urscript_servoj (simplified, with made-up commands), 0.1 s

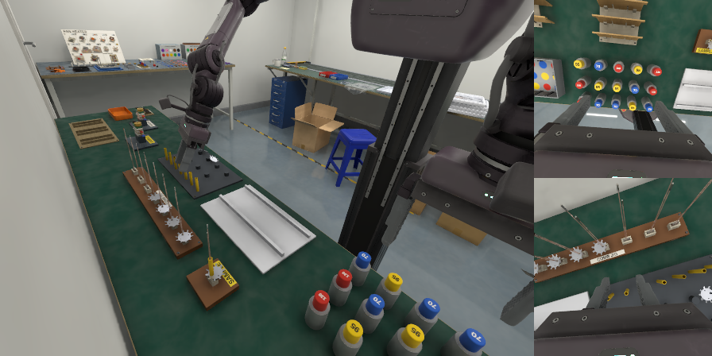R joints 37 74 -77 104 -28 -31 -67, 452 -361 80, 43 -5 -90, -22 -97 -5, 44. L joints 100 56 -116 116 -72 -3 149, 405 239 217, 0 0 -100, 0 -100 0, 110. Torso joints 874. Base. Camera 673 229 430, -57 -61 -54, -75 65 6
right: servoj([0.6487, 1.2965, -1.3371, 1.8204, -0.4944, -0.5378, -1.1714])
right: rq_move(152)
left: servoj([1.7418, 0.9815, -2.0202, 2.0325, -1.2520, -0.0497, 2.5930])
left: rq_move(0)
set_torso([0.874])
set_base([0.000, 0.000, 0.0000])

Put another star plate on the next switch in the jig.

right: servoj([0.6109, 1.3854, -1.3223, 1.8851, -0.5658, -0.5241, -0.9822])
right: rq_move(153)
left: servoj([1.7416, 0.9807, -2.0202, 2.0314, -1.2520, -0.0494, 2.5926])
set_base([0.000, 0.000, 0.0002])
